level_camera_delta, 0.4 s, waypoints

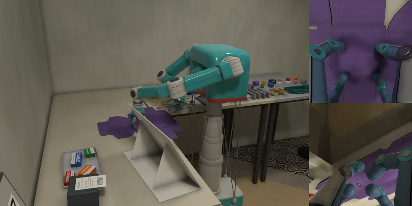R 125 687 1734, -37 90 -24, -74 -44 -52, 6, tips 0 0 123, 20 0 91, 0 19 91, -20 0 91. L -106 703 1545, 0 100 1, -47 1 -88, 66, tips 0 39 123, 40 0 123, 0 -40 123, -39 0 123. Base. Camera 1538, 0 34 94, 100 1 0

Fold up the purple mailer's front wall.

R480535475483504524501t500500500i500500501m500500500r500500500 L501508498501500501501t500500500i500500500m500501500r499500501 B500500500
